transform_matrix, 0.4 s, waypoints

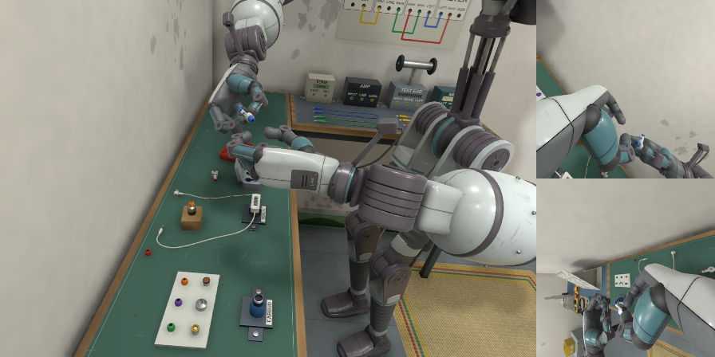R 540 96 224, -28 95 -11, 71 13 -69, 2, tips 24 38 133, 27 67 136, 9 55 80. L 541 160 230, 23 -97 0, -97 -23 7, 11, tips 24 -36 133, 26 -80 135, 9 -54 89. Camera 668 675 489, -25 -80 -55, -97 24 9
right matrix: 0.644 0.711 -0.284 0.540 0.274 0.132 0.953 0.096 0.714 -0.691 -0.110 0.224; gripper: 0.002; thumb: 0.024 0.038 0.133; index: 0.027 0.067 0.136; middle: 0.009 0.055 0.080
left matrix: 0.069 -0.971 0.227 0.541 0.015 -0.227 -0.974 0.160 0.998 0.070 -0.001 0.230; gripper: 0.011; thumb: 0.024 -0.036 0.133; index: 0.026 -0.080 0.135; middle: 0.009 -0.054 0.089

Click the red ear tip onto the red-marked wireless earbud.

right matrix: 0.880 0.467 -0.082 0.533 0.057 0.068 0.996 0.066 0.471 -0.882 0.033 0.208; gripper: 0.000; thumb: 0.024 0.042 0.132; index: 0.027 0.065 0.134; middle: 0.009 0.055 0.083
left matrix: -0.150 -0.988 0.033 0.578 -0.211 -0.001 -0.978 0.184 0.966 -0.154 -0.208 0.202; gripper: 0.010; middle: 0.008 -0.054 0.093
